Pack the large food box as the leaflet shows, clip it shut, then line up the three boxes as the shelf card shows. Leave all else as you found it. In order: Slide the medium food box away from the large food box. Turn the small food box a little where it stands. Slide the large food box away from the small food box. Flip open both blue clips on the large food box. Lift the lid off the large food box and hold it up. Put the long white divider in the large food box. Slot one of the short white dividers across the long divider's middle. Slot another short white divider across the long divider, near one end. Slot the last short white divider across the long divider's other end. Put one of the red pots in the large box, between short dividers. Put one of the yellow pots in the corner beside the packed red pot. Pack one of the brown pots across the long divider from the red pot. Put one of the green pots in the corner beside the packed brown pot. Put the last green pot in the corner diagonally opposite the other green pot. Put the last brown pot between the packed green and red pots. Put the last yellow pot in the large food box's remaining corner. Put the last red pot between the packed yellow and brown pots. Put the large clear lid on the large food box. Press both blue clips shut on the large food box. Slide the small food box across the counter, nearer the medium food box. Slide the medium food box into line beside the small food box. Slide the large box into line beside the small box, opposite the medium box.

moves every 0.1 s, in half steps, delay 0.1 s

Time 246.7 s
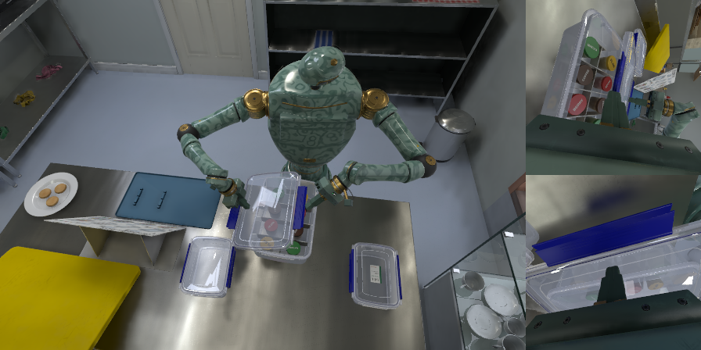C555 R471774404542591492521500598000e410732470 L528756392422555469439421512000e640741424

hold
hold
L500498503
hold
hold
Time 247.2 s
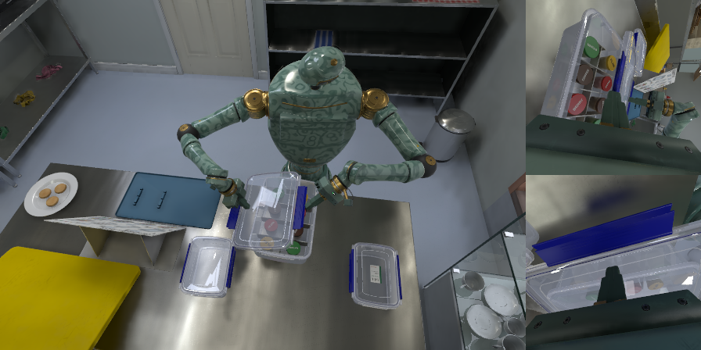C555 R471774404542591492521500598000e410732470 L528755392422555469440421512000e640741424

hold
hold
hold
hold
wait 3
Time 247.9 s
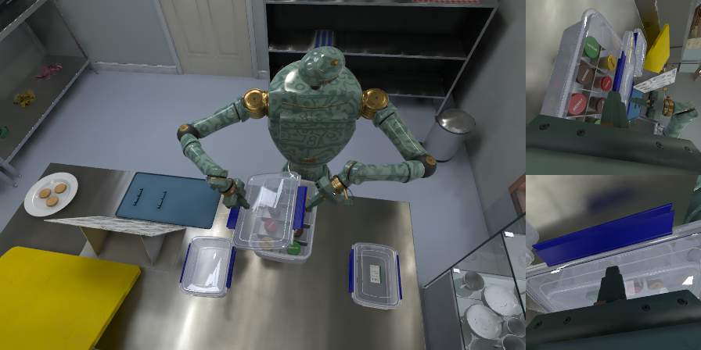C555 R471774404542591492521500598000e410732470 L528755392422555469440421512000e640741424

hold
hold
hold
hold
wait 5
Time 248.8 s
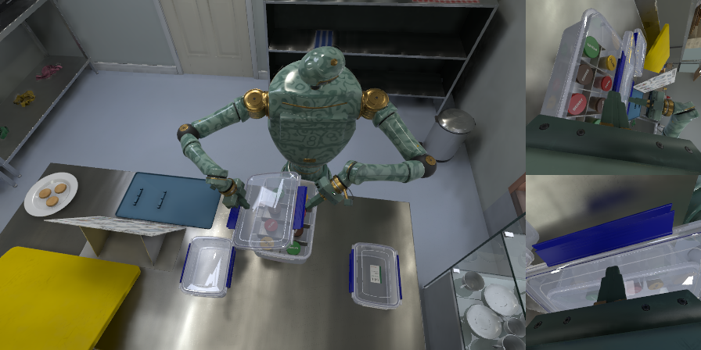C555 R471774404542591492521500598000e410732470 L528755392422555469440421512000e640741424

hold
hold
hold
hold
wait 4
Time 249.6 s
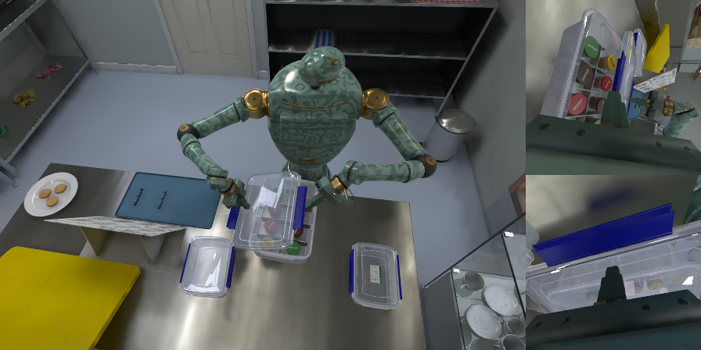C555 R471774404542591492521500598000e410732470 L528755392422555469440421512000e640741424

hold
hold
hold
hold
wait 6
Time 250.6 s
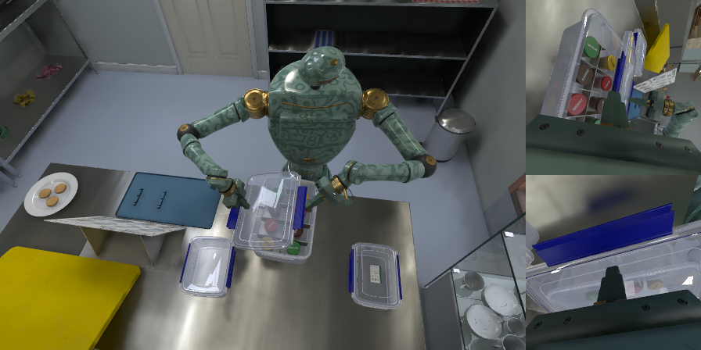C555 R471774404542591492521500598000e410732470 L528755392422555469440421512000e640741424

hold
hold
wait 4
L500500500500500500524
hold
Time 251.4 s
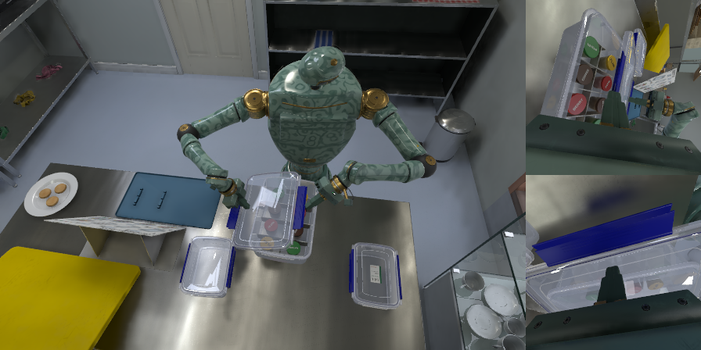C555 R471774404542591492521500598000e410732470 L528755392422555469440421512000e640741424

hold
hold
hold
L496500504
L493502507499500501500
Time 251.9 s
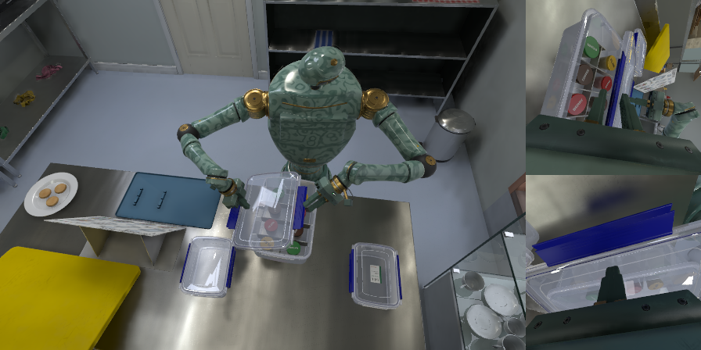C555 R471774404542591492521500598000e410732470 L528756392422555469439421512024e640741424

L490504507
L492504506
L494502503
hold
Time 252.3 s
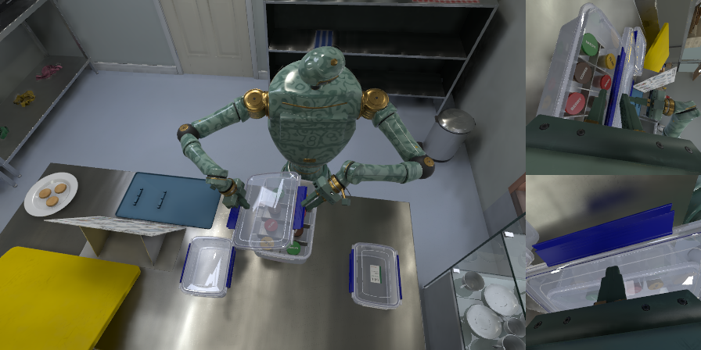C555 R471774404542591492521500598000e410732470 L526756393422554469440421513024e639742423

L500500503
L500500503500498500476
hold
hold
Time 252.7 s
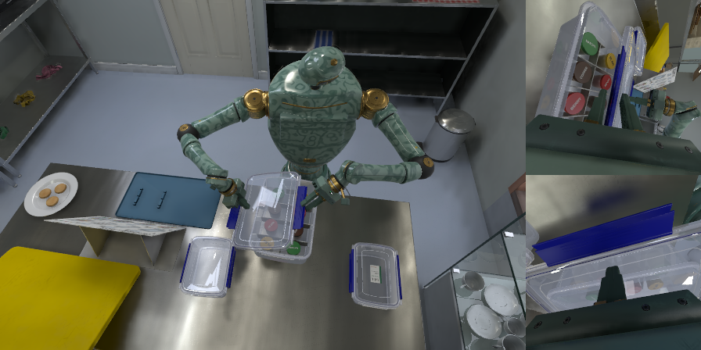C555 R471774404542591492521500598000e410732470 L526757393422554468440421512019e639742423

L500498500
hold
hold
hold
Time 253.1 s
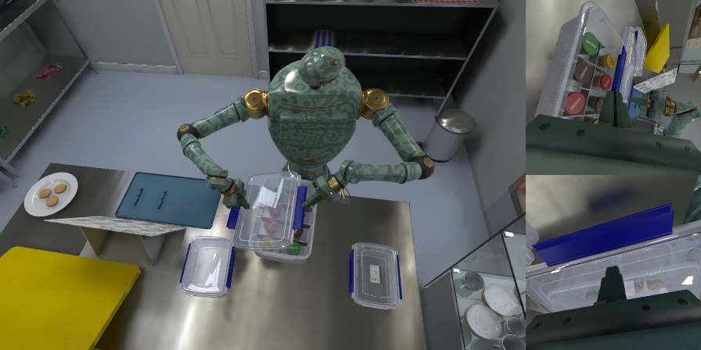C555 R471774404542591492521500598000e410732470 L526757393422554468440421512002e638742423

R494476503
R484452504
R476450507 L504496499
R469458511 L510496499
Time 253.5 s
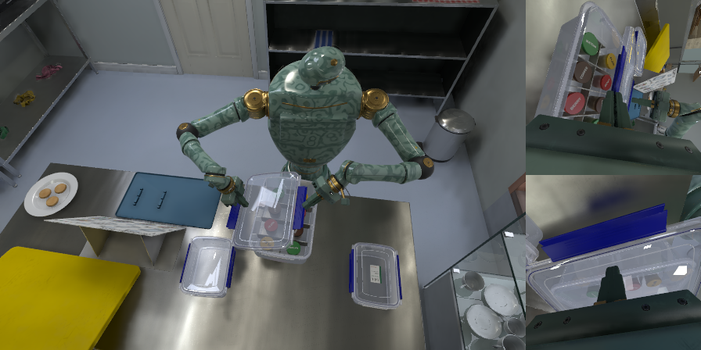C555 R469769404542591491521500598000e410730471 L526757393422554468440421512002e638742423

R462464516 L518494496499502499500
R456468519 L527492493
R453470521 L531490491
R458474520 L532490493496500499500
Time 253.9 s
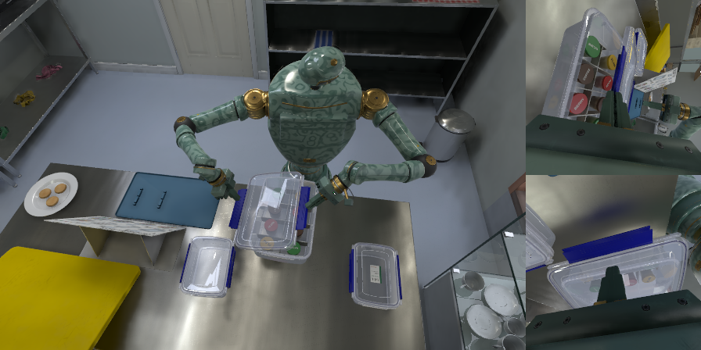C555 R461761408542591491521500598000e408726476 L530756392422555469439421512002e641741425

R475484511 L530492493
L531492491499502499500
L532492490e524482513
L530492490499500499500
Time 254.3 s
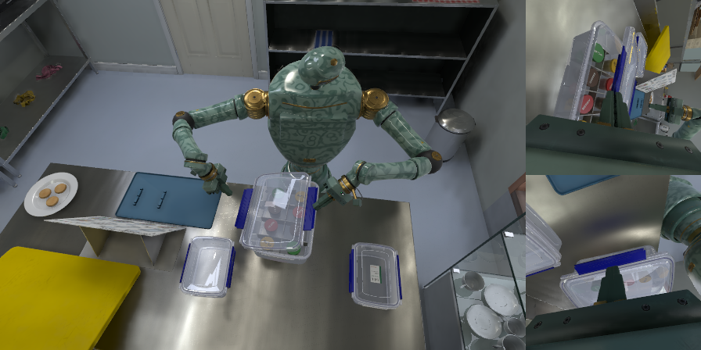C555 R455757410542590491521500598000e406725480 L537754390423556469439422514002e647739427

L517494494
hold
hold
hold
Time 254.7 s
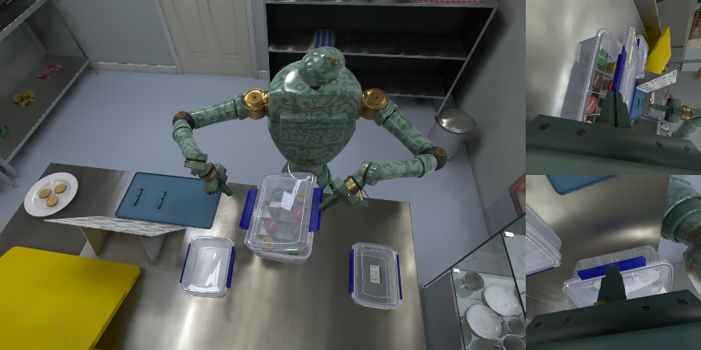C555 R455757410542591492521500598000e406725480 L540753389423556469438423514002e650737429

hold
hold
hold
hold
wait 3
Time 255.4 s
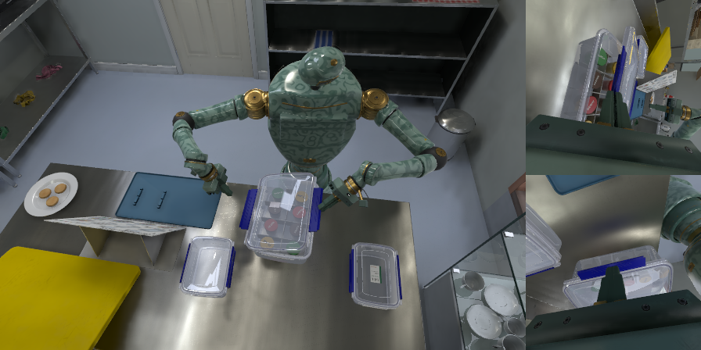C555 R455757410542591492521500598000e406725480 L540753389423556469438423514002e650737429

hold
L501498501
hold
hold
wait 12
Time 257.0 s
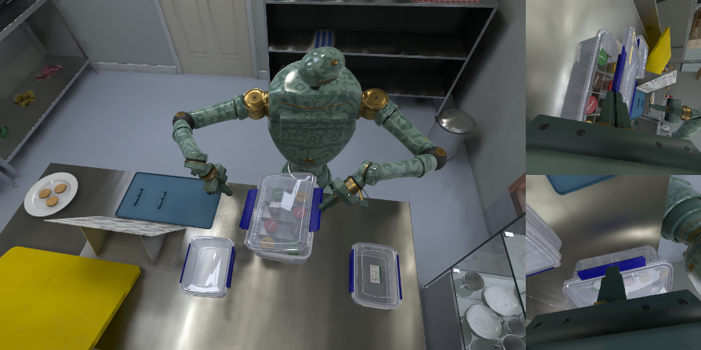C555 R455757410542591492521500598000e406725480 L540753389423556469438423514002e650737429

hold
hold
hold
hold
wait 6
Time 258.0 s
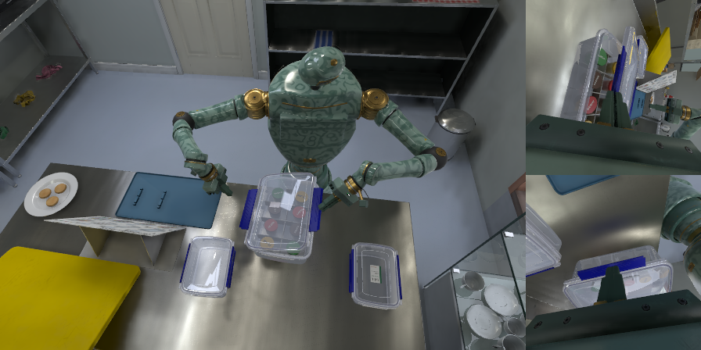C555 R455757410542591492521500598000e406725480 L540753389423556469438423514002e650737429

hold
hold
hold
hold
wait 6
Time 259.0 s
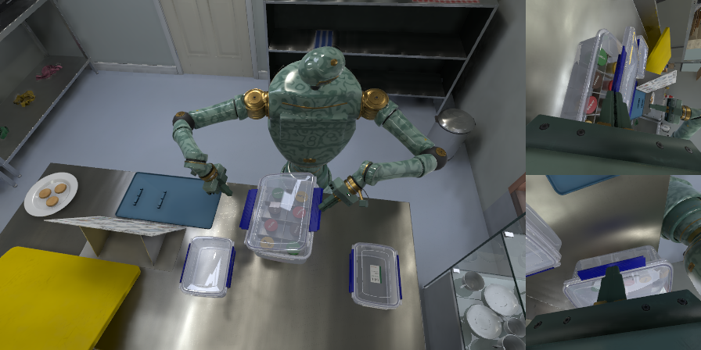C555 R455757410542591492521500598000e406725480 L540753389423556469438423514002e650737429

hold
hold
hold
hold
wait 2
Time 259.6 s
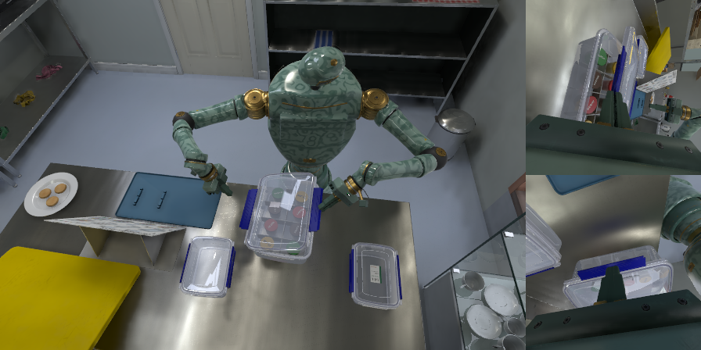C555 R455757410542591492521500598000e406725480 L540753389423556469438423514002e650737429

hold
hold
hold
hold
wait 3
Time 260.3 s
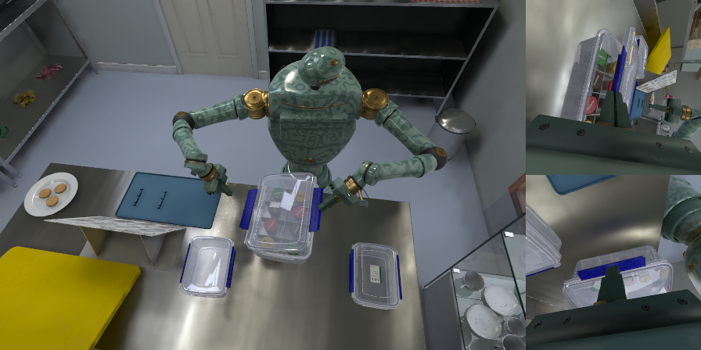C555 R455757410542591492521500598000e406725480 L540753389423556469438423514002e650737429

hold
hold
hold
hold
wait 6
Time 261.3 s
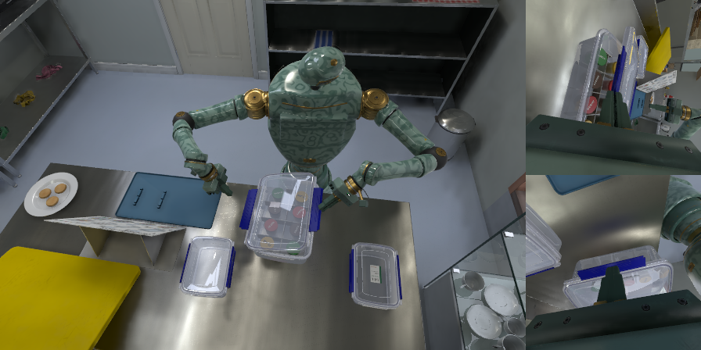C555 R455757410542591492521500598000e406725480 L540753389423556469438423514002e650737429

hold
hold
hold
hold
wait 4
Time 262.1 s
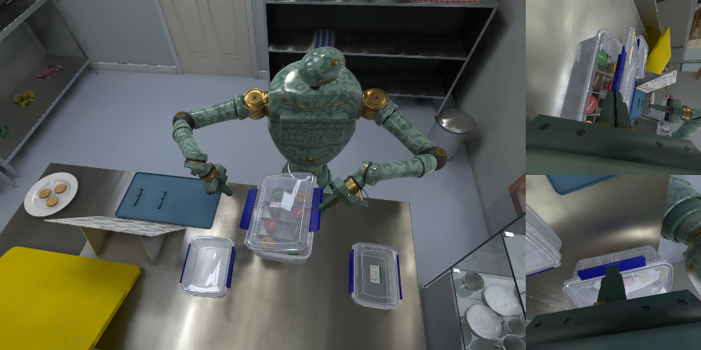C555 R455757410542591492521500598000e406725480 L540753389423556469438423514002e650737429

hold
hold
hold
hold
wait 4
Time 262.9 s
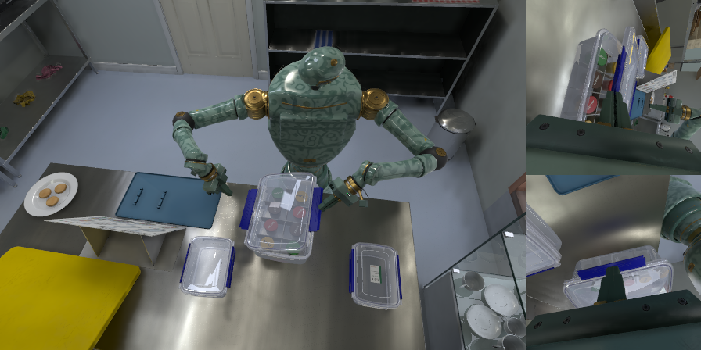C555 R455757410542591492521500598000e406725480 L540753389423556469438423514002e650737429

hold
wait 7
L501514499500502500500
L503528497501504501500
L506534497500504503500
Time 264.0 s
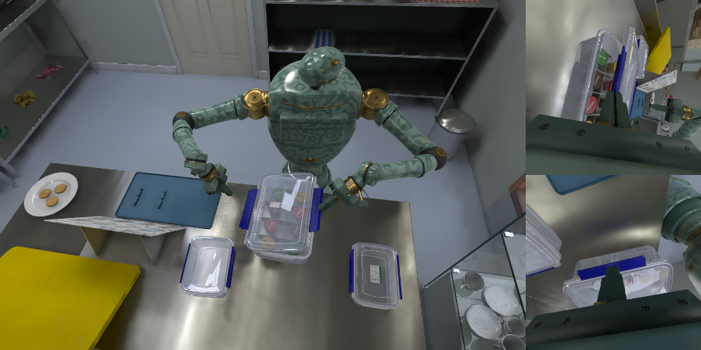C555 R455757410542591492521500598000e406725480 L541754388423556470438423514002e650737429

L508534500500502503500
L507530501
L506526500
L508518500
